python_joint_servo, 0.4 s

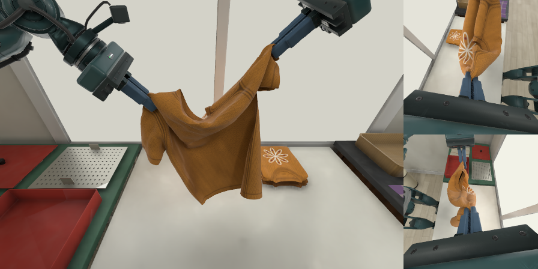R joints 114 44 -77 78 -48 88 -59, 486 -143 1299, 7 68 -73, 95 18 26, 2. L joints 101 50 -73 102 -63 74 -34, 459 105 1198, 15 -64 -76, -99 -5 -16, 3. Torso joints 412. Base. Head 0 35. Camera 117 0 1357, 82 0 -57, 0 -100 0
right.servo_j([1.990, 0.770, -1.348, 1.362, -0.846, 1.537, -1.023])
right.gripper.move(0.002)
left.servo_j([1.769, 0.876, -1.281, 1.788, -1.093, 1.295, -0.586])
left.gripper.move(0.003)
torso.move(0.412)
base.move(0.000, 0.000, 0.000)
head.move(-0.001, 0.611)

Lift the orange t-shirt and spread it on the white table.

right.servo_j([1.980, 0.845, -1.381, 1.450, -0.905, 1.503, -0.938])
right.gripper.move(0.000)
left.servo_j([1.908, 0.768, -1.315, 1.641, -1.143, 1.519, -0.582])
left.gripper.move(0.005)
